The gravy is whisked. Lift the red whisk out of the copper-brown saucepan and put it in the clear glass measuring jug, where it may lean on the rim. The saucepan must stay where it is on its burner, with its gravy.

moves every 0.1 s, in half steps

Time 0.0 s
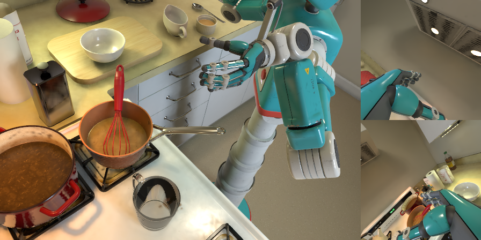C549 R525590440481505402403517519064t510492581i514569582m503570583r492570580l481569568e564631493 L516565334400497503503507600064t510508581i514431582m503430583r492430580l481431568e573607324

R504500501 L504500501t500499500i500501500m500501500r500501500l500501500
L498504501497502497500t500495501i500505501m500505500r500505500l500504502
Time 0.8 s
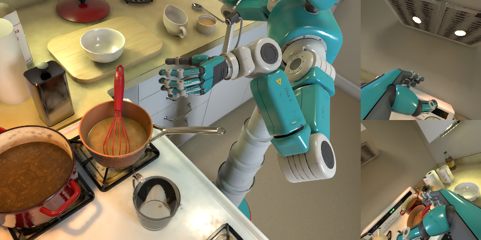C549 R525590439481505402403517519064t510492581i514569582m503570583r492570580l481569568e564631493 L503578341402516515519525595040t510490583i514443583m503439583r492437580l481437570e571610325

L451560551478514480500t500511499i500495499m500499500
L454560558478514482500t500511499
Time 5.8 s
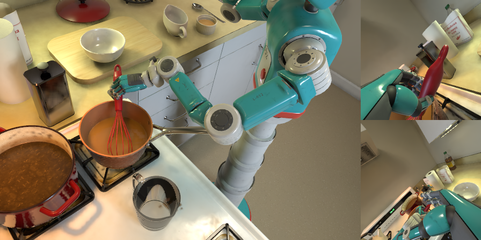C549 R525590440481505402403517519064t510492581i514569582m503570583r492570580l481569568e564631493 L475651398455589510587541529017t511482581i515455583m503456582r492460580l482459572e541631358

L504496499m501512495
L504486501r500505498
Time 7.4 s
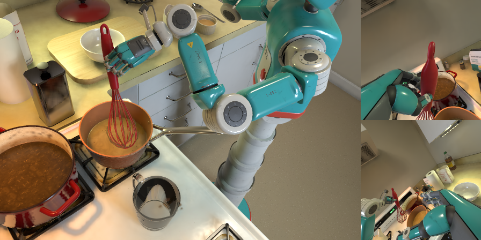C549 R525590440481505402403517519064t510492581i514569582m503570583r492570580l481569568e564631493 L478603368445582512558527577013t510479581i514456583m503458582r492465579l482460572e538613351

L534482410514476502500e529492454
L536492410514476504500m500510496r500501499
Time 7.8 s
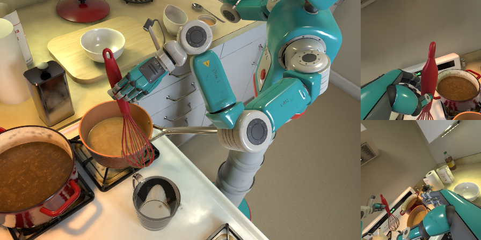C549 R525590440481505402403517519064t510492581i514569582m503570583r492570580l481569568e564631493 L484602352441580511544521587012t511479581i514456583m502458582r492465578l482460572e546613341

L526518434512482501500
L517522457508486502500
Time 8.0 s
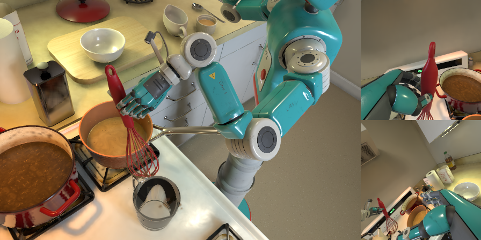C549 R525590439481505402403517519064t510492581i514569582m503570583r492570580l481569568e564631493 L487605343440579510537516592012t511479581i514456583m502458582r492465578l482460572e549614337

L509518475504490501500
L504510491
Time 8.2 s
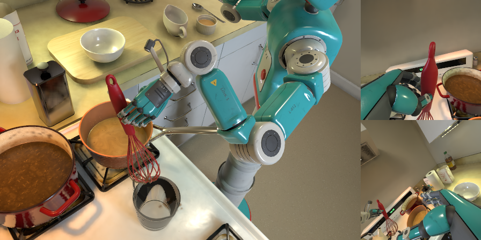C549 R525590439481505402403517519064t510492581i514569582m503570583r492570580l481569568e564631493 L487606341440579510534515593012t511479581i514456583m502458582r492465578l482460572e551615336

hold
hold
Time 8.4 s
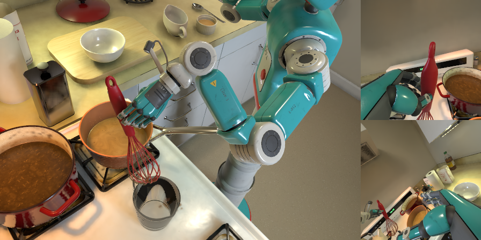C549 R525590440481505402403517519064t510492581i514569582m503570583r492570580l481569568e564631493 L487607341440579509534515593012t511479581i514456583m502458582r492465578l482460572e552615335

Lt503472484r500502500
R504500501
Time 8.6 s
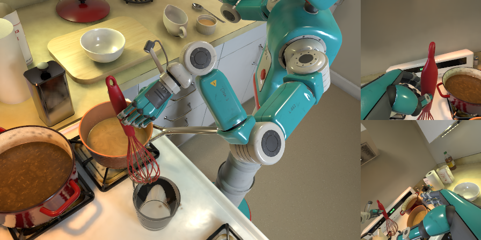C549 R525590440481505402403517519064t510492581i514569582m503570583r492570580l481569568e564631493 L487607341440579509534515593012t510479581i514456582m502458582r492466578l482460572e552615335

hold
Lm501509496r500499500
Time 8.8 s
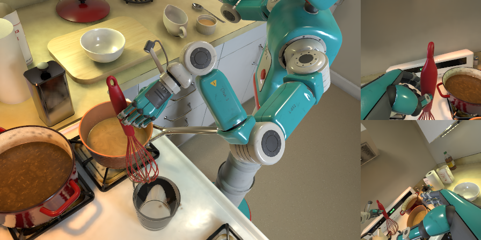C549 R525590440481505402403517519064t510492581i514569582m503570583r492570580l481569568e564631493 L487607341440579509534515593012t510479581i514456582m502458582r492466579l482460572e552615335

L503500503
hold
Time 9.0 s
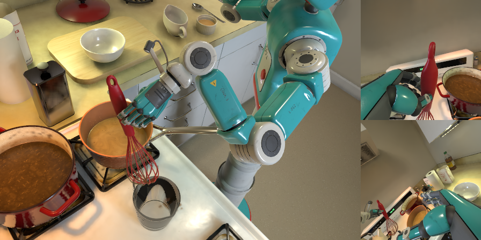C549 R525590440481505402403517519064t510492581i514569582m503570583r492570580l481569568e564631493 L487607341440579509534515593012t510479581i514456582m502458582r492465578l482460572e552615335

Lr501502499
hold
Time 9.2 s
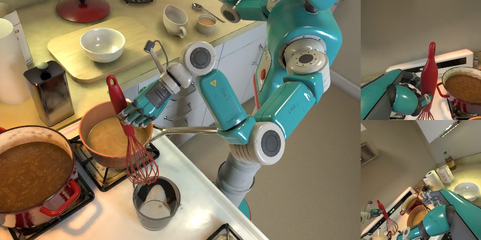C549 R525590440481505402403517519064t510492581i514569582m503570583r492570580l481569568e564631493 L487607341440579509534515593012t510479581i514457582m502458582r492465578l482460572e552615336

hold
L512498495
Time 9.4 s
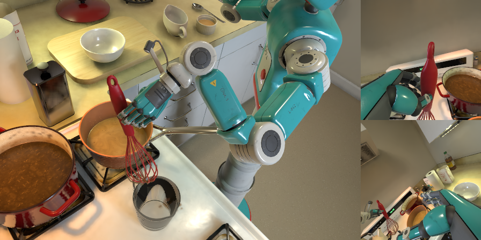C549 R525590440481505402403517519064t510492581i514569582m503570583r492570580l481569568e564631493 L487607341440579509534515593012t510479581i514457582m502458582r493465578l482460572e552615336

L522502487499500496500
L527522482496498491500
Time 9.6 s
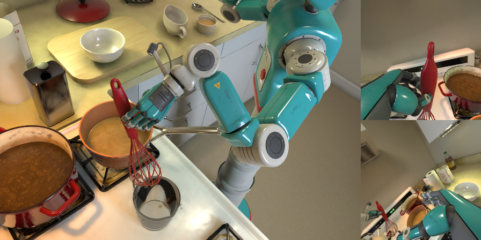C549 R525590440481505402403517519064t510492581i514569582m503570583r492570580l481569568e564631493 L490608339441581509534515593012t510479581i514457582m502458582r493466578l482460572e553615334

L525546484493498488500
L516562488492500490500e529510485
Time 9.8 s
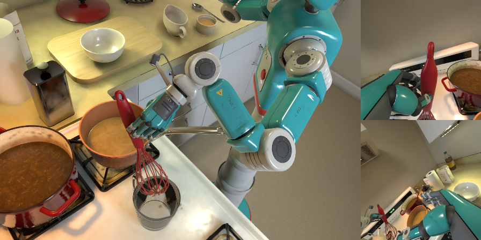C549 R525590440481505402403517519064t510492581i514569582m503570583r492570580l481569568e564631493 L492614337445583506534516593012t510479581i514457582m502458582r493466578l482460572e557616332

L507568496494500490500
L502570501496500493500
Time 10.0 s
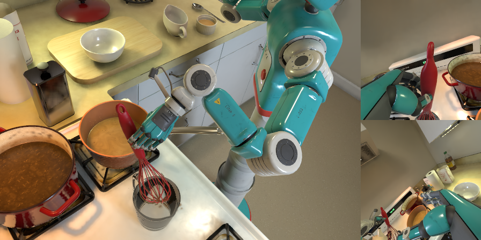C549 R525590439481505402403517519064t510492581i514569582m503570583r492570580l481569568e564631493 L492621337448585505535516592012t510479581i514457582m502458582r493466578l482460572e560617331

L499570502496500493500
L499564502496500493500
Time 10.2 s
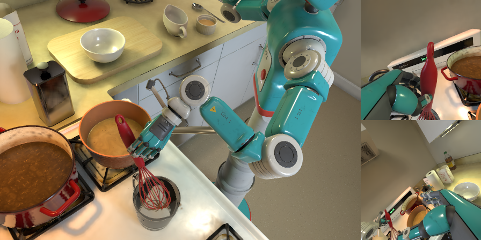C549 R525590439481505402403517519064t510492581i514569582m503570583r492570580l481569568e564631493 L492627337449586504535517592012t510479581i514457582m502458582r493466578l482460572e561620331

L501558504
L501548502499500498500
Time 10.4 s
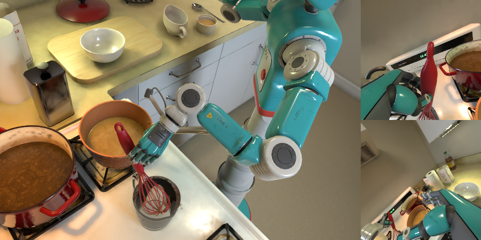C549 R525590440481505402403517519064t510492581i514569582m503570583r492570580l481569568e564631493 L491635337451587503536517592012t510479581i514456582m502458582r493466578l482460572e562622331

L502538501499500498500
L502526501499500498500
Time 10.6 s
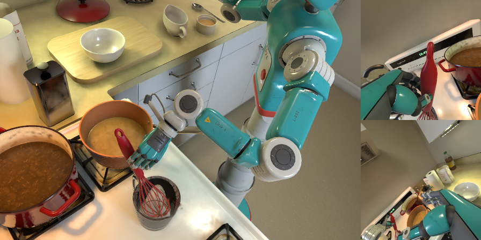C549 R525590440481505402403517519064t510492581i514569582m503570583r492570580l481569568e564631493 L491639337452588502536517592012t510479581i514457582m502458582r493466578l482460572e562623331

L501516502
hold
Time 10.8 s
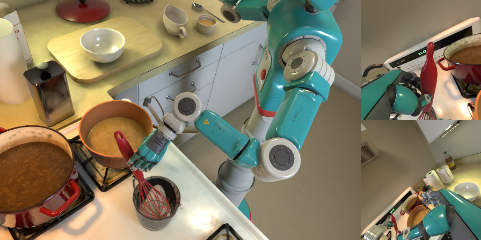C549 R525590440481505402403517519064t510492581i514569582m503570583r492570580l481569568e564631493 L491640337452588502536517592012t510479581i514456582m502458582r493466578l482460572e562624332

L504500501
hold
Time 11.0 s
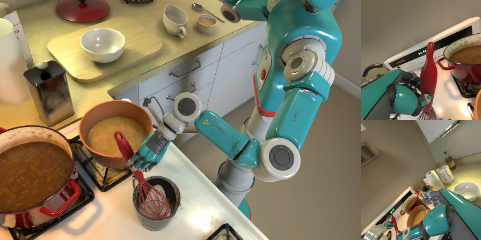C549 R525590440481505402403517519064t510492581i514569582m503570583r492570580l481569568e564631493 L491640337452588502536517592012t510479581i514457582m502458582r493466578l482460572e562624332

hold
Lt502478490i499517493m501507497
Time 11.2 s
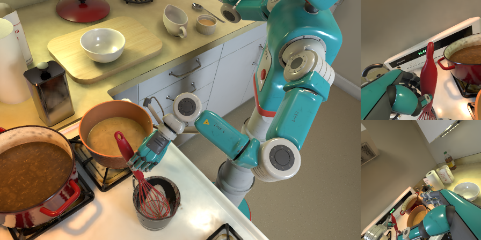C549 R525590440481505402403517519064t510492581i514569582m503570583r492570580l481569568e564631493 L491640337452588502536517592012t510479581i513456582m502458582r493466578l482460572e563624332

Lt500492497i500506498m500502499r500501500
Lt500501500i501499500m500499500r500499500l500499500
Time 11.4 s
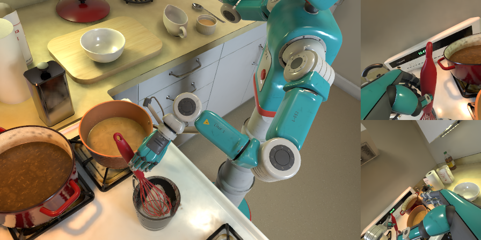C549 R525590440481505402403517519064t510492581i514569582m503570583r492570580l481569568e564631493 L491640337452588502536517592014t510481581i512456582m502458582r493466578l482460572e563624332

Lt500503500i502497500m500497500r500496501l500496500
Lt500504500i501495500m500495500r500494501l500494500
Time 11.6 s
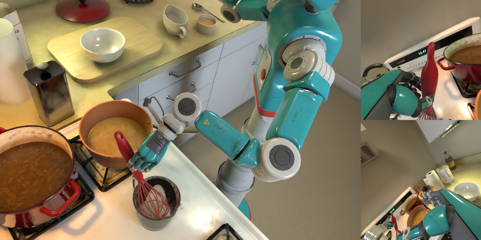C549 R525590440481505402403517519064t510492581i514569582m503570583r492570580l481569568e564631493 L491640337452588502536517592018t510483581i513454582m502456582r493464578l482458572e563624332

Lt500517500i501483500m500485500r500480502l499483500
Lt500525500i501477499m500478501r500470502l499478497
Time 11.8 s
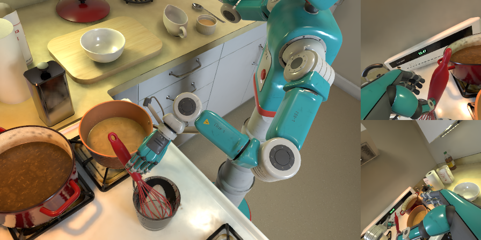C549 R525590440481505402403517519064t510492581i514569582m503570583r492570580l481569568e564631493 L491640337452588502536517592037t510492582i514443583m502447583r493452580l481447573e562624332

Li500483499m500480500l500484497
Li500492499r499487499l501490496
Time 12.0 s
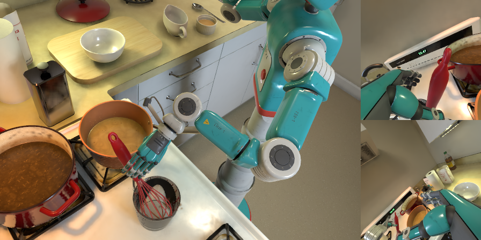C549 R525590440481505402403517519064t510492581i514569582m503570583r492570580l481569568e564631493 L491640337452588502536517592064t510506581i514431582m502433583r493435581l481436570e562624332

Lm500495499r499494499l500495497
Ll500496498
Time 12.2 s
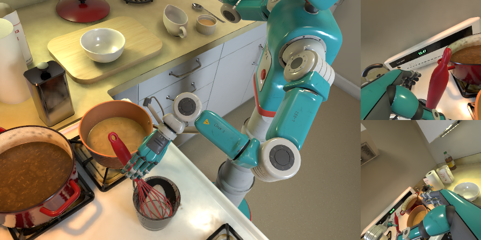C549 R525590440481505402403517519064t510492581i514569582m503570583r492570580l481569568e564631493 L491640337452588502536517592064t510508581i514430582m502431583r492432580l482433568e562624332

Lr500497500l500498499
hold
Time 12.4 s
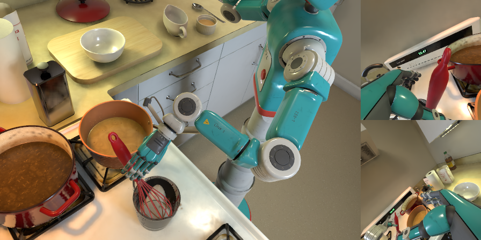C549 R525590440481505402403517519064t510492581i514569582m503570583r492570580l481569568e564631493 L491640337452588502536517592064t510508581i514430582m502430582r492430580l482431568e562624332

hold
hold
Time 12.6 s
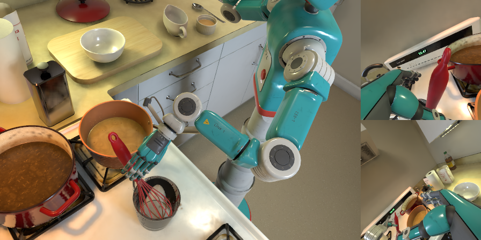C549 R525590440481505402403517519064t510492581i514569582m503570583r492570580l481569568e564631493 L491640337452588502536517592064t510508581i514430582m502430582r492429580l482432568e562624332

hold
hold
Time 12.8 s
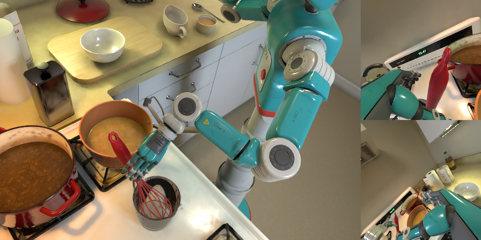C549 R525590440481505402403517519064t510492581i514569582m503570583r492570580l481569568e564631493 L491640337452588502536517592064t510508581i514430582m502430582r492429580l482432568e562624332

hold
L504498501
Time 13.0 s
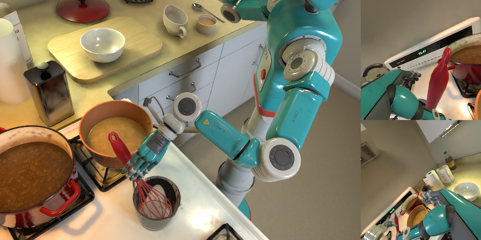C549 R525590440481505402403517519064t510492581i514569582m503570583r492570580l481569568e564631493 L491640337452588502536517592064t510508581i514430582m502430582r492429580l482432568e562624332

L504496501
L506494502
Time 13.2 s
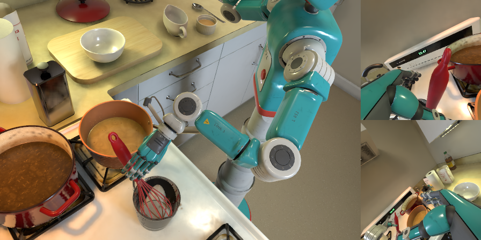C549 R525590440481505402403517519064t510492581i514569582m503570583r492570580l481569568e564631493 L491640337453588502536517592064t510508581i514430582m502430582r492429580l482432568e563624332

L508490500
L510486501
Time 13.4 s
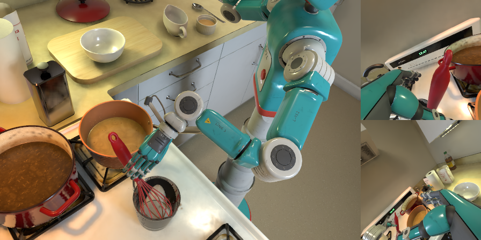C549 R525590440481505402403517519064t510492581i514569582m503570583r492570580l481569568e564631493 L492639337453588502536517592064t510508581i514430582m502430582r492429580l482432568e563623331

L516472500
L525458500
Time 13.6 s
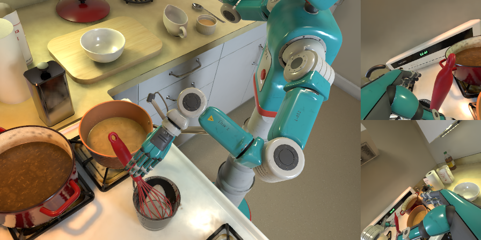C549 R525590440481505402403517519064t510492581i514569582m503570583r492570580l481569568e564631493 L493637337452588502536517592064t510508581i514430582m502430582r492429580l482432568e563622331

L533444500
L537436499
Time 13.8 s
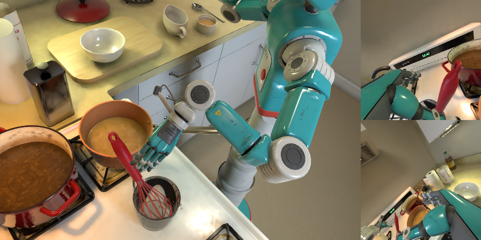C549 R525590440481505402403517519064t510492581i514569582m503570583r492570580l481569568e564631493 L497629337452588502536517592064t510508581i514430582m502430582r492429580l482432568e565620329

L537438499e509466488
L533444498e509470490
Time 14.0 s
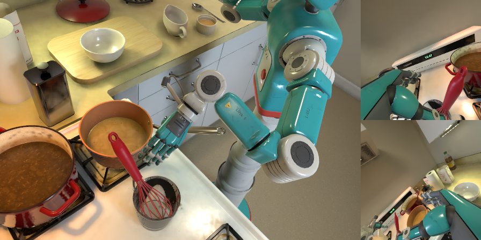C549 R525590440481505402403517519064t510492581i514569582m503570583r492570580l481569568e564631493 L500623337452588502536517592064t510508581i514430582m502430582r492429580l482432568e566616327

L525458500e503480495
L516474500
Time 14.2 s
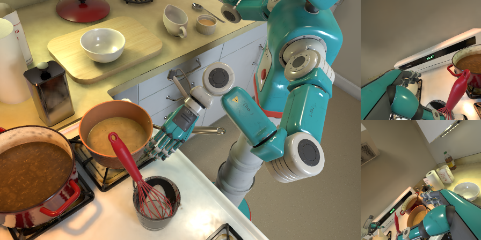C549 R525590440481505402403517519064t510492581i514569582m503570583r492570580l481569568e564631493 L502619337452588502536517592064t510508581i514430582m502430582r492429580l482432568e567613327

L510488501
hold
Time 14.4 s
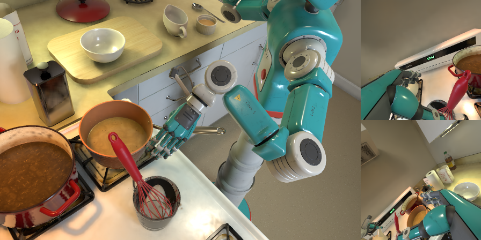C549 R525590440481505402403517519064t510492581i514569582m503570583r492570580l481569568e564631493 L503618337452588502536517592064t510508581i514430582m502430582r492429580l482432568e567612326

hold
hold
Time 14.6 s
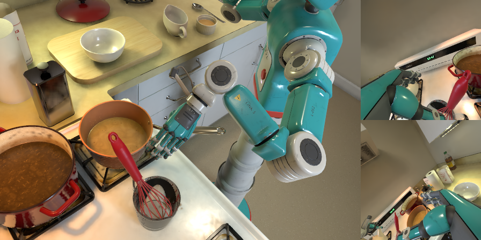C549 R525590440481505402403517519064t510492581i514569582m503570583r492570580l481569568e564631493 L503618337452588502536517592064t510508581i514430582m502430582r492429580l482432568e567612326

hold
hold
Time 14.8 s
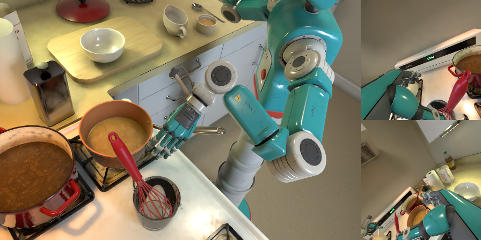C549 R525590440481505402403517519064t510492581i514569582m503570583r492570580l481569568e564631493 L503618337452588502536517592064t510508581i514430582m502430582r492429580l482432568e567612326

hold
hold
